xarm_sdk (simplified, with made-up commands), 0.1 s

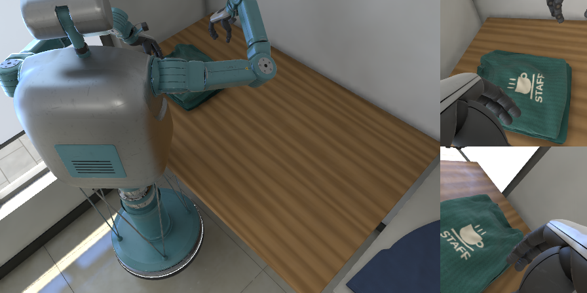R 473 -355 1034, -3 -4 -100, 50 86 -5, 44, tips 15 17 125, 21 76 126, 4 77 125. L 321 -123 1042, -34 -38 -86, -94 7 34, 44, tips 15 -17 124, 22 -76 125, 4 -76 125. Base. Camera -694 -447 1888, 59 7 -80, 4 -100 -6
right.set_servo_cartesian([473.0, -355.4, 1033.9, -177.2, -0.2, 149.9])
right.set_gripper_position(390)
right.move_thumb(15.4, 17.3, 124.6)
right.move_index(21.1, 76.2, 125.5)
right.move_middle(4.1, 76.6, 125.4)
left.set_servo_cartesian([320.5, -123.1, 1041.7, 158.4, -22.3, -85.9])
left.set_gripper_position(392)
left.move_thumb(15.0, -16.9, 124.3)
left.move_index(21.5, -76.1, 125.3)
left.move_middle(4.1, -76.3, 125.1)
base.move(0.0, 0.0, 0.0)

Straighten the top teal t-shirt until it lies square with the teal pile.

right.set_servo_cartesian([457.2, -350.2, 1015.2, -183.3, 0.2, 148.1])
right.set_gripper_position(389)
right.move_thumb(15.2, 17.5, 124.6)
right.move_index(21.2, 75.8, 125.7)
left.set_servo_cartesian([320.4, -123.2, 1041.7, 158.4, -22.2, -85.9])
left.set_gripper_position(390)
left.move_thumb(14.8, -17.0, 124.3)
left.move_index(21.5, -75.9, 125.3)
